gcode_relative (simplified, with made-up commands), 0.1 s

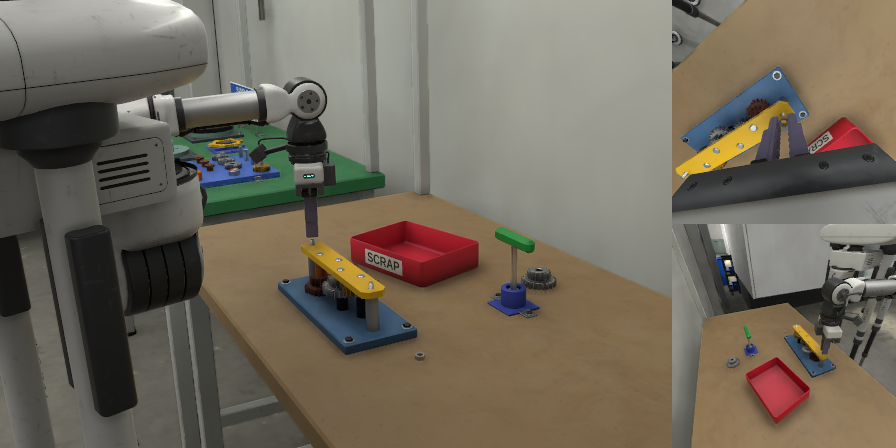R 641 236 932, 0 0 -100, 57 82 0, 12. Base. Camera -105 -815 1340, 58 76 -30, 79 -62 -5

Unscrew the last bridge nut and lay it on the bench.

G91 G1 X5.8 Y4.6 Z3.4 A0.0 B0.0 C-3.5 S7.2
